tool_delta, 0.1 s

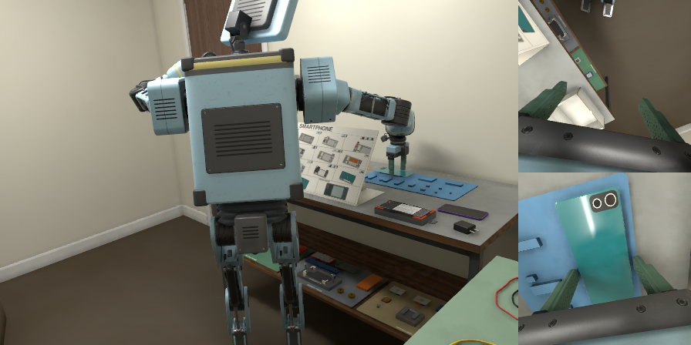R 573 588 1815, -1 100 1, 75 0 66, 83. L -211 249 1816, 0 100 0, -100 0 4, 110. Base. Camera 613, -2 29 96, 100 9 0

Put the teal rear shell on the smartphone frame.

R500500502 L500500500
